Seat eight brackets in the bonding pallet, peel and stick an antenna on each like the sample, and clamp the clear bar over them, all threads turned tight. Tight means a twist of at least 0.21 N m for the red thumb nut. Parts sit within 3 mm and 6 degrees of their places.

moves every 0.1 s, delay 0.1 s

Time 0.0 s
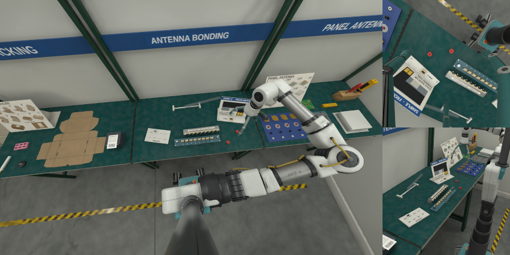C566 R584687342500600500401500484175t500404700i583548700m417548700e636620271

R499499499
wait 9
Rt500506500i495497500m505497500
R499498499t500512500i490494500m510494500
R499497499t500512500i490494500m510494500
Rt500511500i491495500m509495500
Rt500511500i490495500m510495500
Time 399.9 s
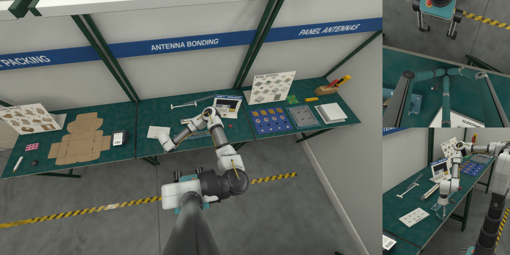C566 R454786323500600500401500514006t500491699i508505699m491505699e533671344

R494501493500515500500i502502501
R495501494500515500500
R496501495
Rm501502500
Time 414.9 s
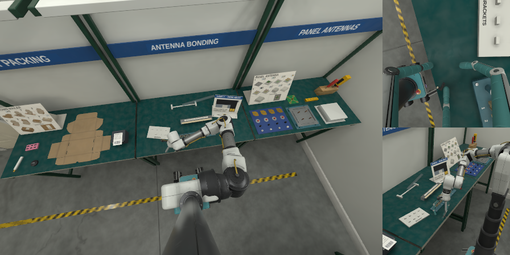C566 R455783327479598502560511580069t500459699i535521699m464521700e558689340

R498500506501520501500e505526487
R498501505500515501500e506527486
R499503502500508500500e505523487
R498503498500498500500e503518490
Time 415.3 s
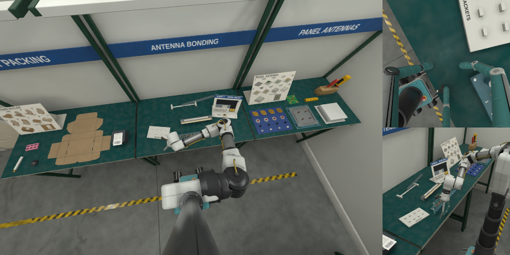C566 R455783330480598507575511565069t500459699i535521699m464521700e559696337

R496502493501490500500e500511494
R494500491501485500500
R494500490500482500500
R494500490500481500500m499499500
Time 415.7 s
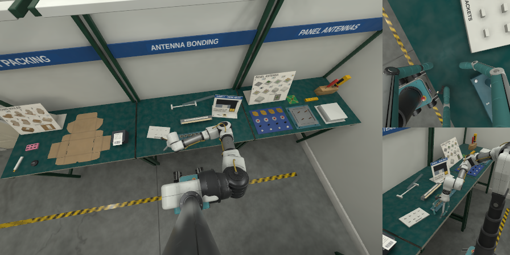C566 R454784329479598506571511569069t500459699i535521699m465522699e559700334

R495500490500481500500
R495500489500481500500
R495500489500481500500m499499500
R496500490500481500500e496490506
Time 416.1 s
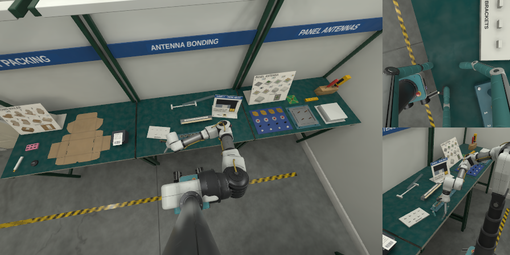C566 R453784326479598502556511582069t500459699i535521699m465521699e557698335

R497500490500482500500m498499500e497489506
R498499493500487500500
R499498495m498498501
R499497498
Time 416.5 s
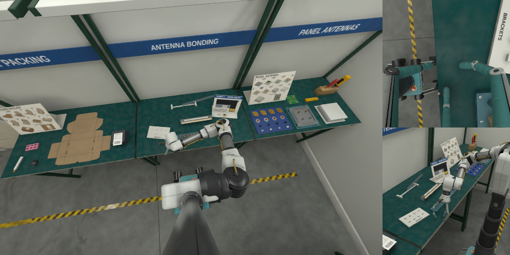C566 R452784323479598498539511592069t500459699i535521699m464521699e556695337

R499495500
Rm501501500
hold
hold
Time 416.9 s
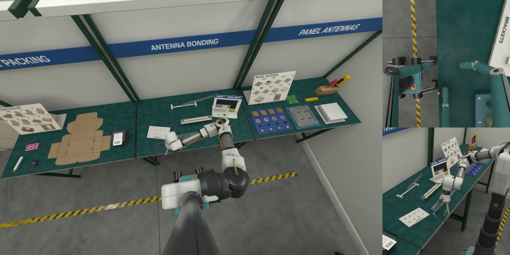C566 R452783323479598497536511593070t500459699i535521699m463520700e556695338

hold
R502499498500496500500
R505500497500492500500
R508500496500488500500
R509500496500488500500
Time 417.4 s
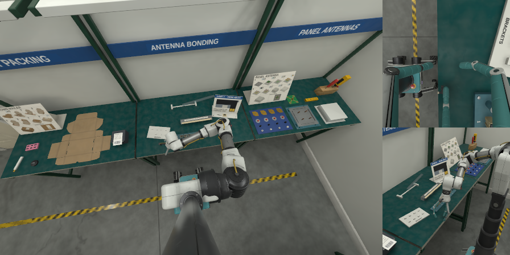C566 R452783322479598496534511594070t500459699i535521699m464521700e556694338

R506502496500491500500
R503503497
R501503497500499500500
R500501497500502500500
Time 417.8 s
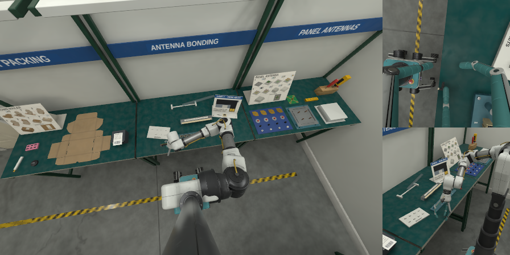C566 R455784321479598494523511597070t500459699i535521699m464521700e558693338

R500500496500505500500
R500500496500505500500
R500500497500504500500
R499499499
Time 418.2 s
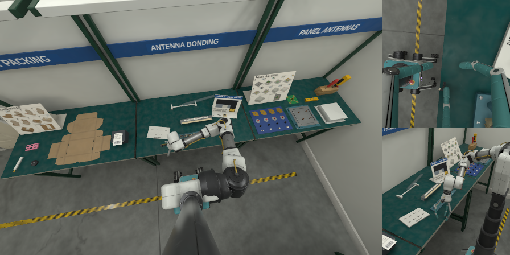C566 R455784321479598495527511596069t500459699i535521699m465521700e558694338

R499497500
R499496501
hold
R499497500
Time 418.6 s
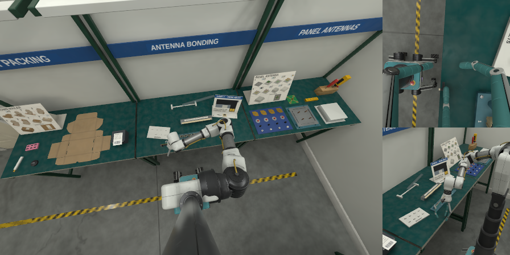C566 R455784321479598495528511595069t500459699i535521699m464521700e559694337

hold
hold
hold
R501499498500496500500
R502499497500492500500
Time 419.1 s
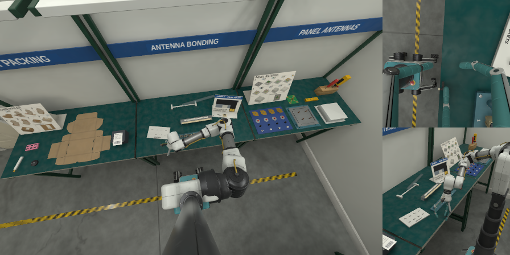C566 R455783321479598495528511595069t500459699i535521699m464521700e559694338

R503500496500489500500
R503500496500488500500e500491504
R502502497500491500500
R501503498
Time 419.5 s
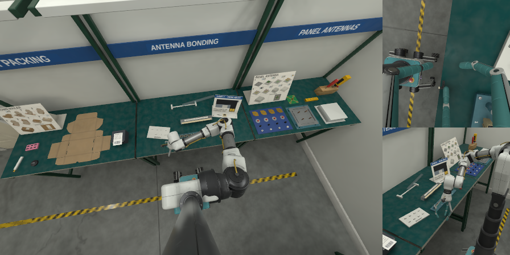C566 R456783320479598493519511598069t500459699i535521699m464520700e559692338

R500503497500500500500
R500501497500503500500
R500500497500505499500
R500500498500506500500
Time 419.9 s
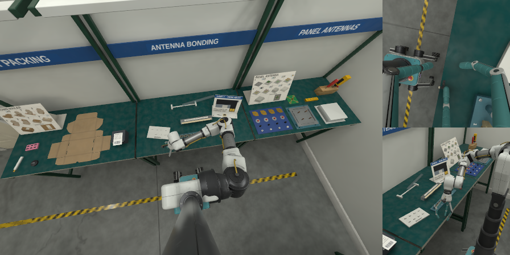C566 R456784320480598492516511598069t500459699i535521699m464521700e559692339

hold
R499499499
R499497500
R499496501
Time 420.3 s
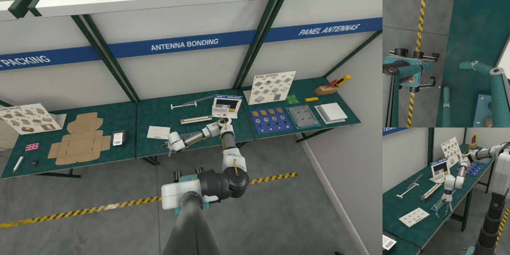C566 R456784320479598493521511597069t500459699i535521699m465521700e559693338

R499496501
hold
hold
hold
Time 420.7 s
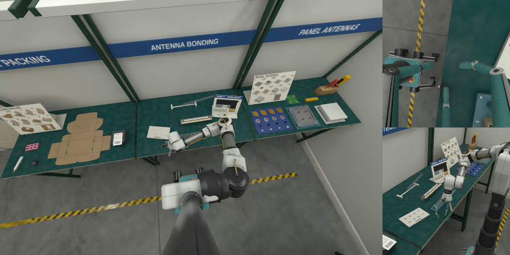C566 R456783320479598493521511597069t500459699i535521699m464521700e559693338

R499490500t500502500i498498500m503499500
R499482502t500508500i493496500m508496500
R499475503t500512500i490494500m511494500
R499475503t500512500i490494500m511494500
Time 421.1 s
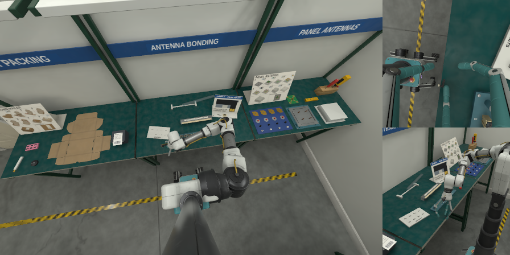C566 R456780320479598493521511597059t500464699i531518700m469518700e560692339

R499481502t500512500i490494500m511494500e500485506
R498488501t500511500i489494500m511494500e499490504
Rt500511500i489494500m510494500
Rt500505499i494496498m507496498
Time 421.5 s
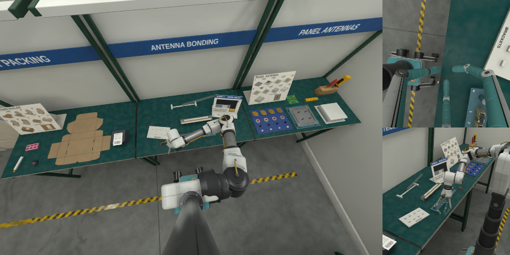C566 R456775321479598493521511597027t500480699i518510700m483510700e560687340

Rt500516494i480488491m521488491
Rt500501500i499500500m501499500
Rt500508498i489494497m510494497
Rt500495503i506504504m493504504
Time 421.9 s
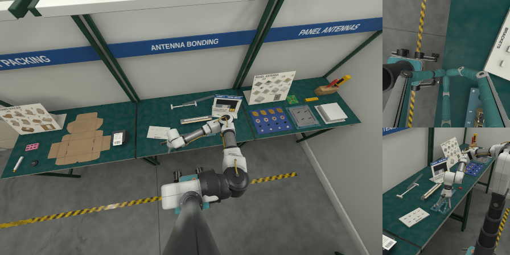C566 R456774321479598493521511597004t500490697i507504697m494504697e560687340

B493500500
B480500500
B464500501
Rm499501500 B452500501
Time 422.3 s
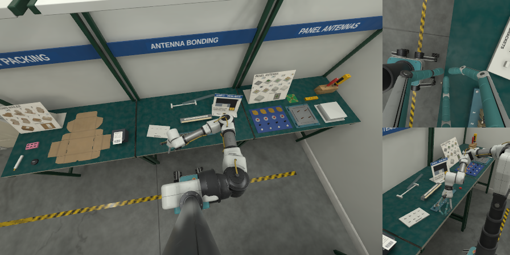C566 R456775320479598493521512597013t500487699i512506699m489506700e560687340

B443500501
B438500500
B437500500
B440500501
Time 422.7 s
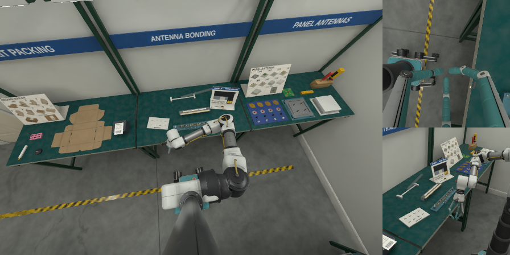C566 R456774321479598493521511597014t500487699i512506699m488507700e559687344

B447500501
B457500500
B470500500
B485500500
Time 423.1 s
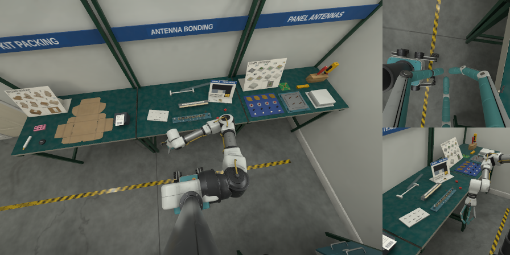C565 R456774322479598494521511597014t500487699i512506699m488507700e559687343

hold
hold
hold
hold
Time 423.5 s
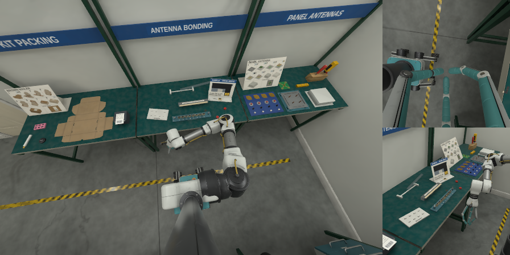C566 R456775321479598493521511597014t500487699i512506699m488507700e560687340

hold
hold
R501502511508505500500
R502505523515511501500
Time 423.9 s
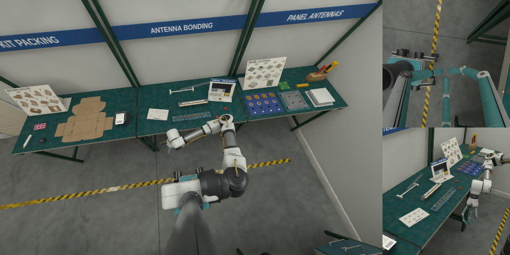C566 R456775321479598494521511597014t500487699i512506699m488507700e560687340

R504509535523517503500
R504511543528521505500
R504513547531522508500e506530485
R503513549533522510500e506541478
